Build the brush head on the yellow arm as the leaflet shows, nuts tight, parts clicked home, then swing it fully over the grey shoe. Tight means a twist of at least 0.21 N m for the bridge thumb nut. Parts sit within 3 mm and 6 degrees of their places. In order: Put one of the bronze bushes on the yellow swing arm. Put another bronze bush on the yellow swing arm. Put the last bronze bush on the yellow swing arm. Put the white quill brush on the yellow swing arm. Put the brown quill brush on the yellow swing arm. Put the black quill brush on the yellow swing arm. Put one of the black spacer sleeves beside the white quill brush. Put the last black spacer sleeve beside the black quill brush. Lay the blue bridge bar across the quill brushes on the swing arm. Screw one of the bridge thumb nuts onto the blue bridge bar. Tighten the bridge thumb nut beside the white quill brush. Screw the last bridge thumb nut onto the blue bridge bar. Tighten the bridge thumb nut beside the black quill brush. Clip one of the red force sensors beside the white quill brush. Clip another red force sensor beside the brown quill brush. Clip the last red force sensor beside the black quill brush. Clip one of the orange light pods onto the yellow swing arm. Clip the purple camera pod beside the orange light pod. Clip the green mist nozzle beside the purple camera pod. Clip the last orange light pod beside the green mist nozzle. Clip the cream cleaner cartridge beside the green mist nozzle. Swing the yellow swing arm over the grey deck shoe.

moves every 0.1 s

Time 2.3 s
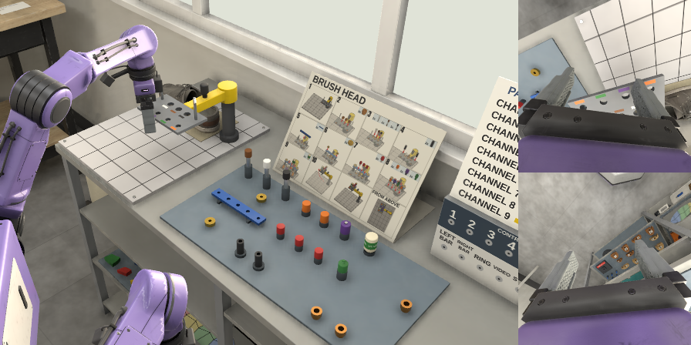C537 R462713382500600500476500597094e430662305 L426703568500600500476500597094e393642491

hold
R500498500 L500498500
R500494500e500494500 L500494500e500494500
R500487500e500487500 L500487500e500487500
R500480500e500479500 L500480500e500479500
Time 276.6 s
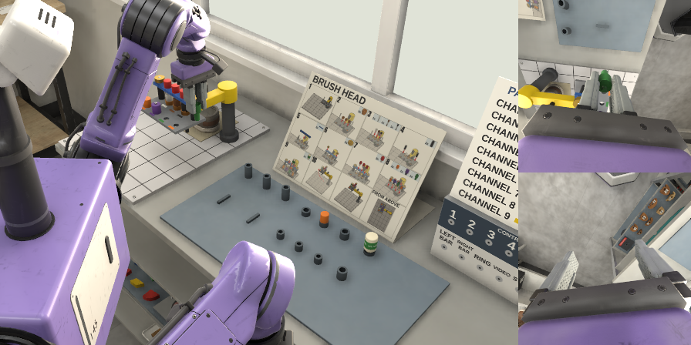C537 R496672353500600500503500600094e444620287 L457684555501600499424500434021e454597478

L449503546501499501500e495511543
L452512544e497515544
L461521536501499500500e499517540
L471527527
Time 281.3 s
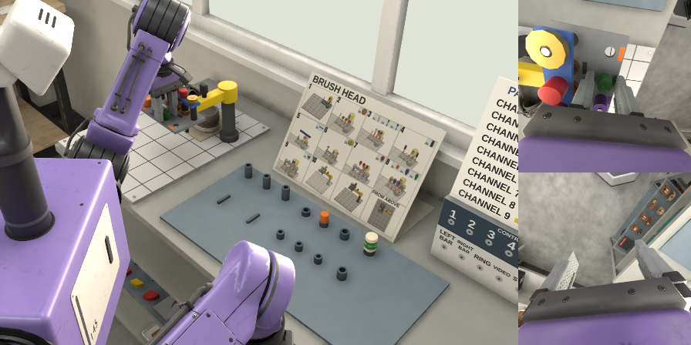C537 R496672353500600500503500600094e444620287 L436703574500600500426500433034e453607502

L499464500
L500454499
L505454496
L513461493500500500508
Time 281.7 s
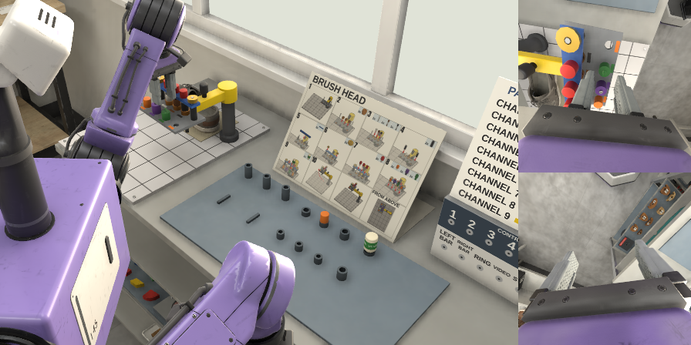C537 R496672353500600500503500600094e444620287 L436690574500600500426500433034e451603497

L528474486
L543486479e517496473
L553499474e523500472
L557509472e524503473
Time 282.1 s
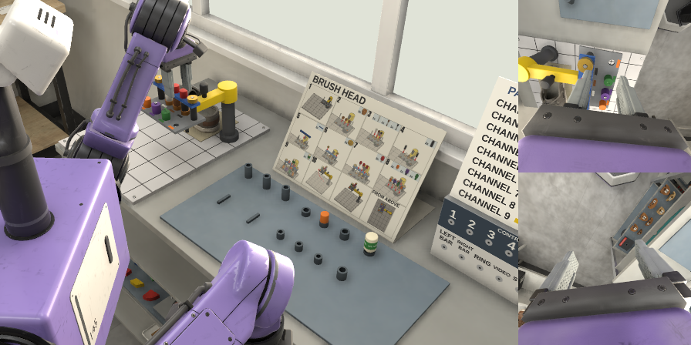C537 R496672353500600500503500600094e444620287 L449682568500600500426500433042e456601488

L556520472e523506477
L554528473e522509480
L552532474e522511483
L551534474e522513485
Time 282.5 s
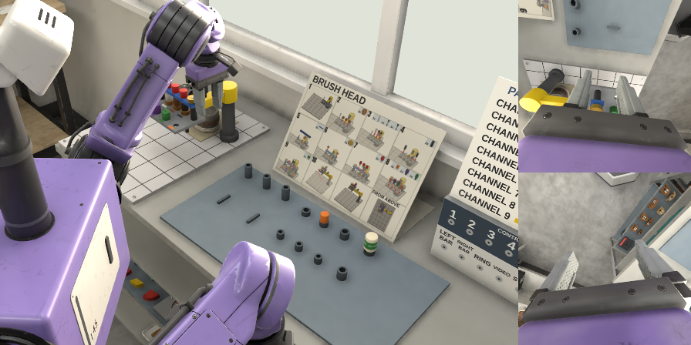C537 R496672353500600500503500600094e444620287 L469690558499600500426500433042e464604480

L552534474
L552534474500499499500
L552533474
L551533474
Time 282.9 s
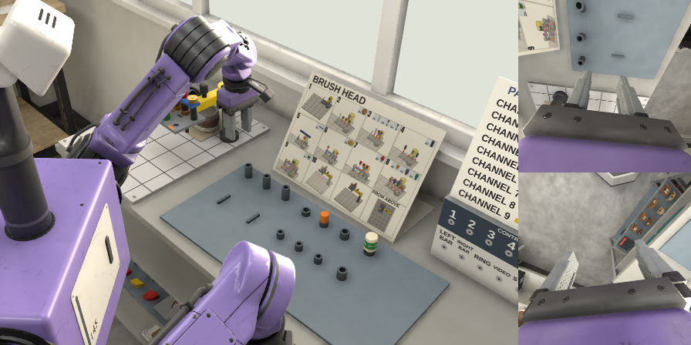C537 R496672353500600500503500600094e444620287 L487702549500600500426500432042e472609475

L551533474e521520490
L551534475e522523490
L552534475
L552534475
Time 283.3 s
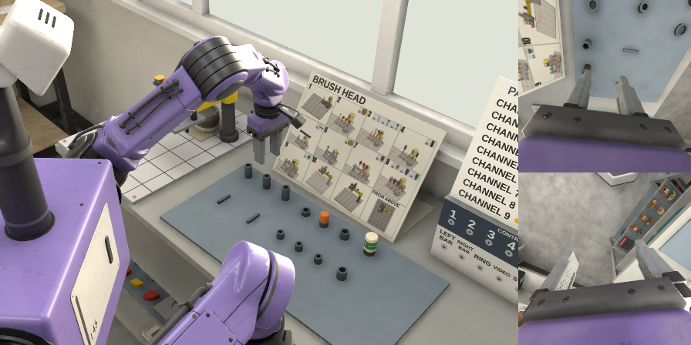C537 R496672353500600500503500600094e444620287 L505714540500600500426500432042e480617472

L552533475
L550532475
L546529477
L540525480e514525495
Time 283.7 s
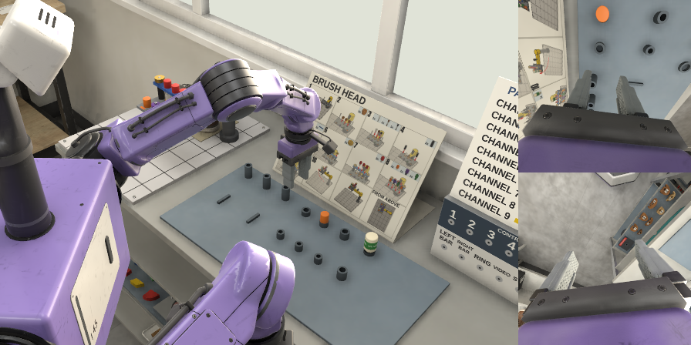C537 R496672353500600500503500600094e444620287 L521725532499600500426500432042e486626470

L531519485e511521496
L522513490e508516497
L512507494
hold
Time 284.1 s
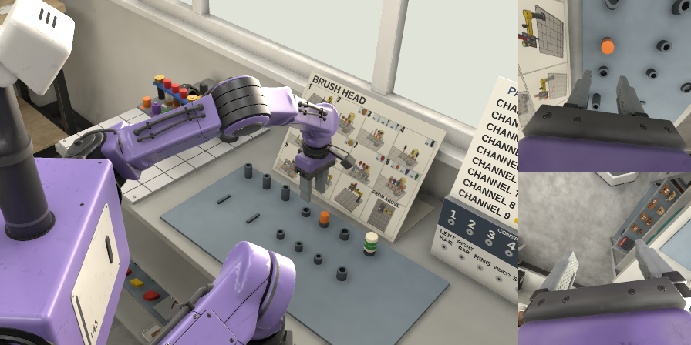C537 R496672353500600500503500600094e444620287 L532732527500600500426500432042e489632469

L501501500
hold
hold
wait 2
L506506493
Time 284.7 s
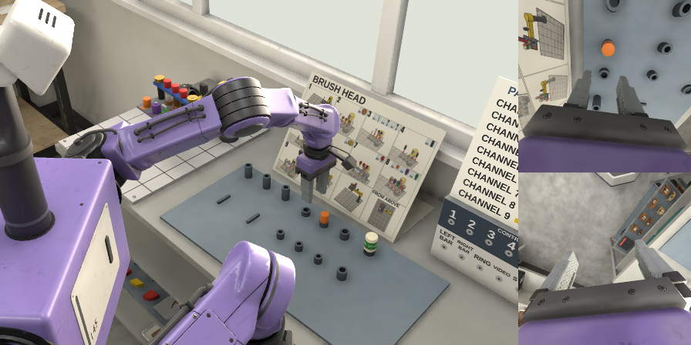C537 R496672353500600500503500600094e444620287 L532732527500600500426500432042e489633469

L513513486
L519523481
L519528481
L514527487
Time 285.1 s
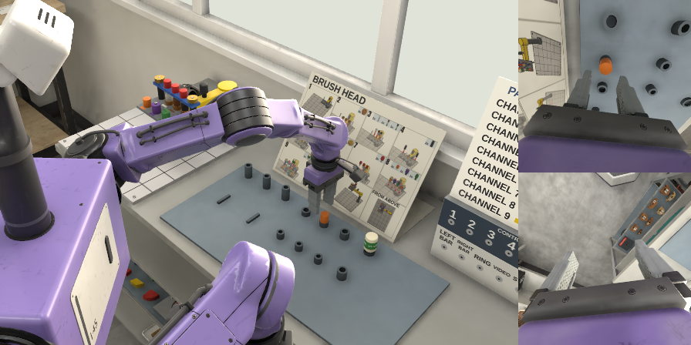C537 R496672353500600500503500600094e444620287 L537737522500600500426500432042e491638468

L507522493
L502514498
hold
hold
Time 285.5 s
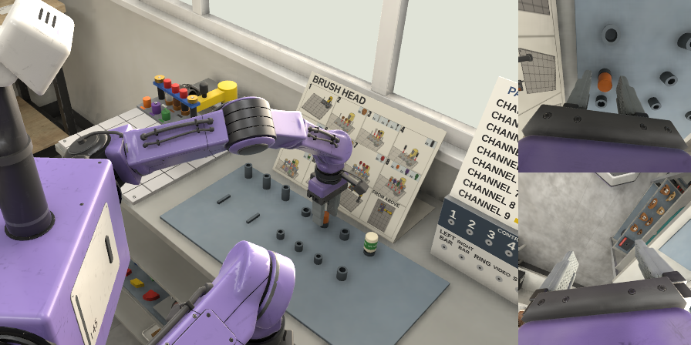C537 R496672353500600500503500600094e444620287 L539745519500600500426500432042e493642468

hold
L500500500500499500460
L500500500500499500460
L499500500500500500463
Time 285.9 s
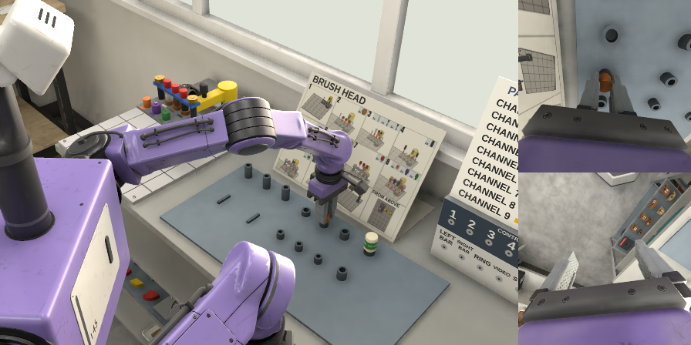C537 R496672353500600500503500600094e444620287 L539745519500600500427500432021e493642468

hold
hold
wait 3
L500490500
L499479501
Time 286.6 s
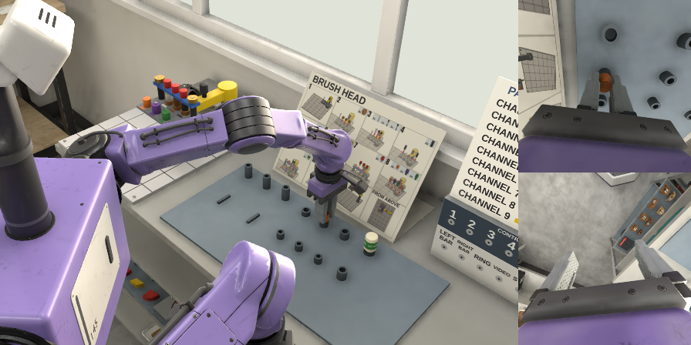C537 R496672353500600500503500600094e444620287 L539743519500600500426500432021e492641468

L493465503e493477495
L485457507e490471493
L473454512e486466495
L463455518e483464498
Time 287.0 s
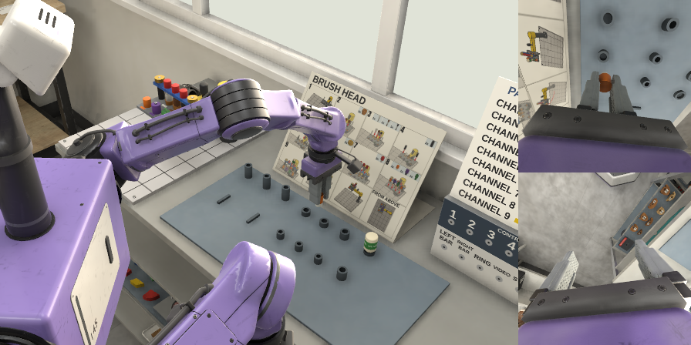C537 R496672353500600500503500600094e444620287 L535730522501600501426501432021e489632466

L455459522e481465501
L451461524e481467502
L449464524e481470503
L449465524e480472505
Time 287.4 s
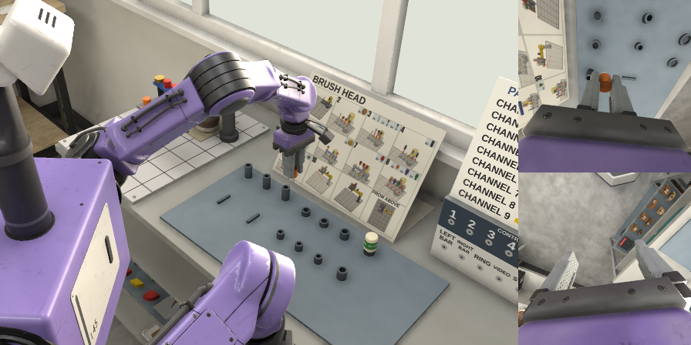C537 R496672353500600500503500600094e444620287 L517715531501600500427501432021e482619466

L448466524e480475506
L448466525e479476507
L448467526e479478508
L448467526e479480509
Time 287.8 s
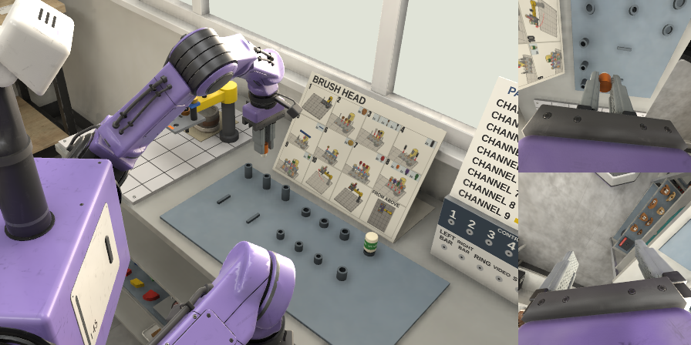C537 R496672353500600500503500600094e444620287 L501704538501600500427501432021e475610468

L447467526e479482509
L447467525e479483510
L447467525e479484511
L447468525e480486513
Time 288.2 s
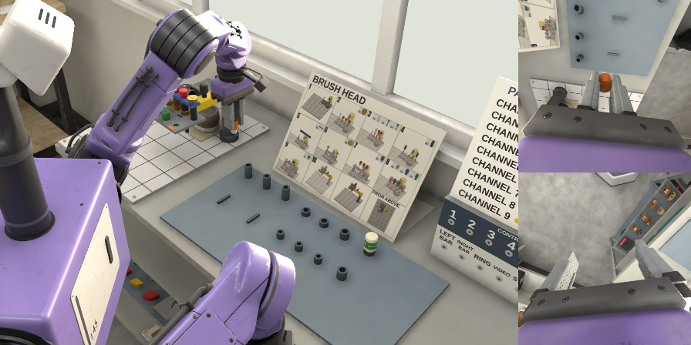C537 R496672353500600500503500600094e444620287 L480691548501600500427501432021e467604472

L446471527500501501500e480488515
L444475528e480490518
L443483528e480493522
L442492528e482495526
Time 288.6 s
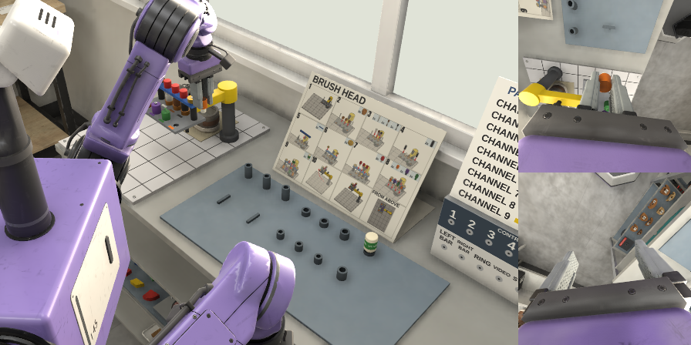C537 R496672353500600500503500600094e444620287 L461683558501600500426500433021e459600478

L446507526
L453520523
L466531517
L479535511
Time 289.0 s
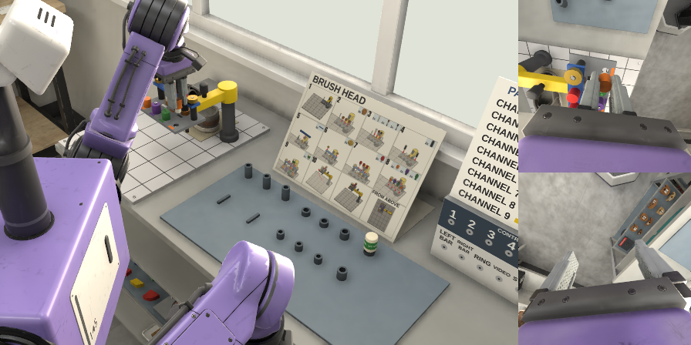C537 R496672353500600500503500600094e444620287 L445690565501600499426500433021e454600488

L490531505
L496523501
L499513500
hold
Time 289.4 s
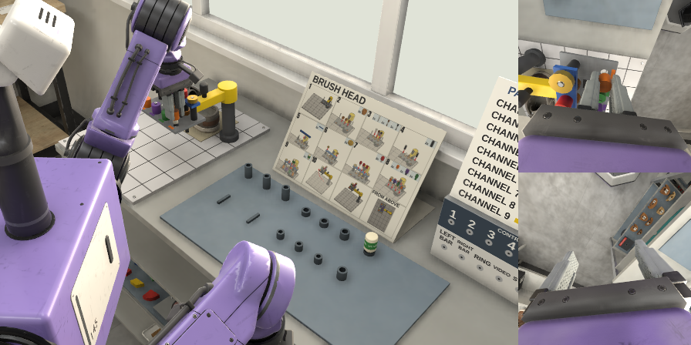C537 R496672353500600500503500600094e444620287 L444698566500600500426500433021e454602493

hold
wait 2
L500501500
L500503500
L500505500
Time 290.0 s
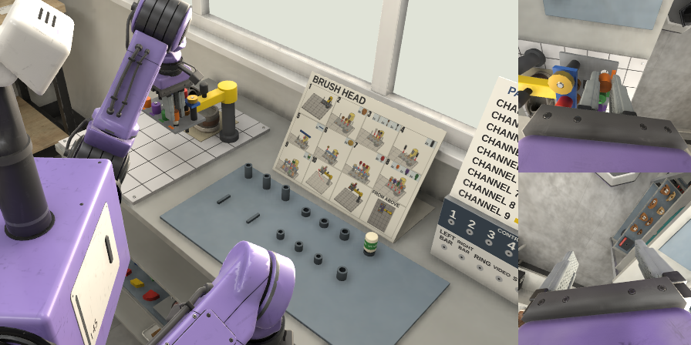C537 R496672353500600500503500600094e444620287 L444698566500600500426500433021e455602493

L500506500
L500507500
L500507500
L500506500
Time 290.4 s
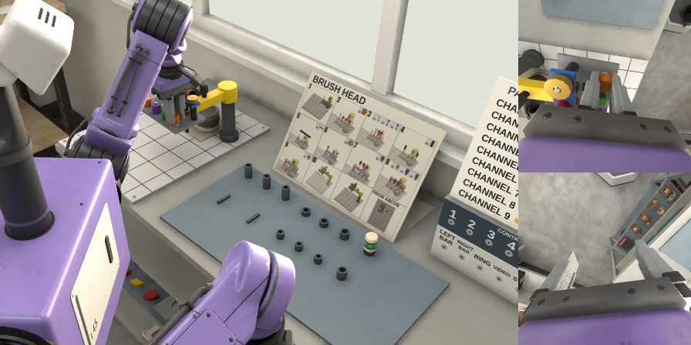C537 R496672353500600500503500600094e444620287 L444701566500600500426500433021e455603494

L500506500
L500506500
L500507500
L500506500
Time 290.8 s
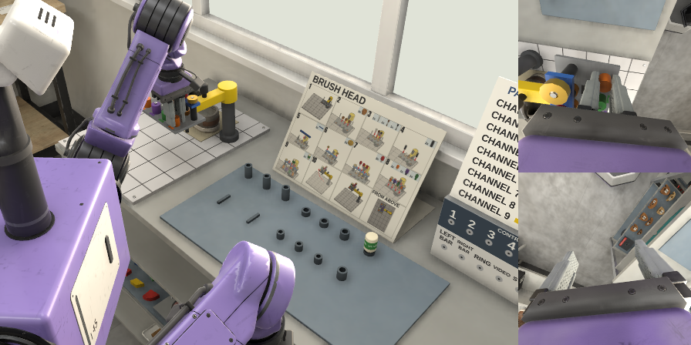C537 R496672353500600500503500600094e444620287 L444702566500600500426500433021e455603495

L500508500
L500510500
L500513500
L500514500
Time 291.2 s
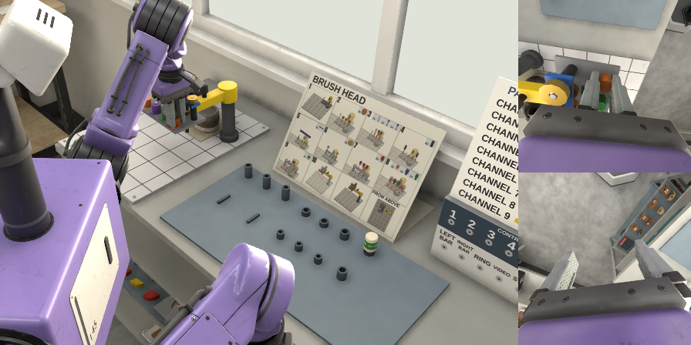C537 R496672352500600500503500600094e444620287 L444703566500600501426501433021e455604496

L500501502500500500500
L500501501499500500500
hold
hold
